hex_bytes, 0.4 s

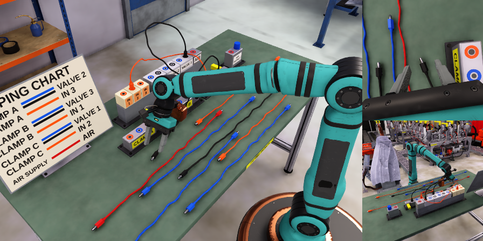R -100 846 797, -24 90 -36, -83 0 56, 55. Base. Camera 908, 0 67 74, 100 0 0

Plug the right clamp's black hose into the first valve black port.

75F7FA8877CC80186ABFC800800800
